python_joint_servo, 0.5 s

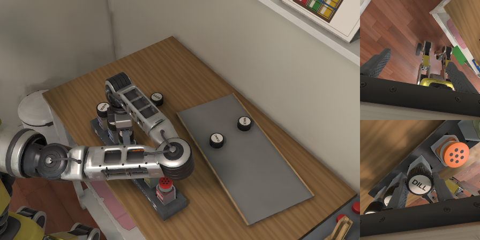R joints 122 77 -110 134 -78 93 -61, 303 -282 941, 0 0 -100, -89 -45 0, 47. L joints -13 139 42 98 141 -99 37, 347 249 1169, 0 0 -100, 0 -100 0, 110. Torso joints 337. Base. Camera -479 -719 1973, 64 21 -74, 31 -95 0
right.servo_j([2.128, 1.348, -1.926, 2.334, -1.353, 1.626, -1.071])
right.gripper.move(0.047)
left.servo_j([-0.220, 2.423, 0.736, 1.712, 2.458, -1.735, 0.647])
left.gripper.move(0.110)
torso.move(0.337)
base.move(0.000, 0.000, 0.000)

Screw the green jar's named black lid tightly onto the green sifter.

right.servo_j([2.157, 1.348, -1.974, 2.339, -1.364, 1.606, 0.076])
right.gripper.move(0.037)
left.servo_j([-0.221, 2.426, 0.737, 1.709, 2.459, -1.736, 0.646])
